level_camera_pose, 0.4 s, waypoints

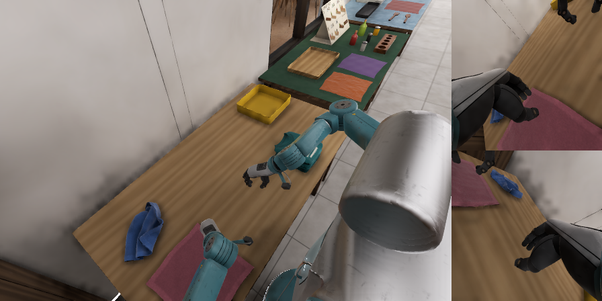R 67 791 508, -3 100 3, -96 -3 28, 32, tips 15 23 125, 21 70 125, 4 70 125. L -99 792 296, -3 100 2, 49 4 -87, 32, tips 15 -24 124, 21 -70 125, 4 -70 125. Base. Camera 1719, -5 75 66, 100 7 0
R517698377497600503404497528032t500500500i500500500m500500500 L475698324497600502549504413032t500500500i500500500m500500500 B500500500

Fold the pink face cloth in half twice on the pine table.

R517710377497600502404497528032t500500499 L475711324497600502549503413032m500499500
